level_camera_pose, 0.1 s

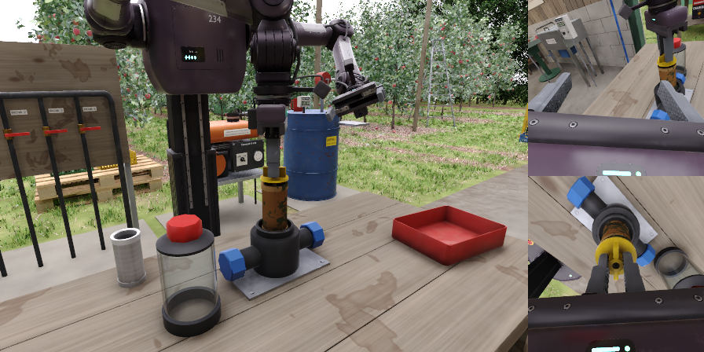R 17 150 565, 0 100 0, -11 0 -99, 17. L 208 48 732, -32 14 -94, -86 39 35, 110. Base. Camera 362, 0 28 96, 100 2 0
R504537391500600500489500401017 L552512433468514406414539535110 B500500500

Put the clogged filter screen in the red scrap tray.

R504537391500600500500500400000 L552512433468514406415539535110
